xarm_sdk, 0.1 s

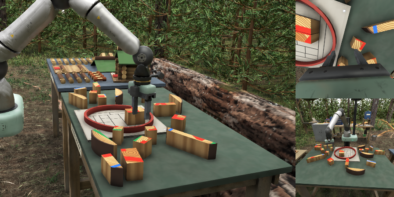R 568 -216 105, 0 0 -100, 35 -94 0, 61. Base. Camera 170 -1289 497, 35 89 -28, 93 -36 4
arm.set_servo_cartesian([567.9, -215.6, 105.1, -179.9, -0.2, 20.6])
arm.set_gripper_position(470)
base.move(0.0, 0.0, 0.0)

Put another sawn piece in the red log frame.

arm.set_servo_cartesian([551.7, -269.2, 104.1, -179.9, -0.2, 27.6])
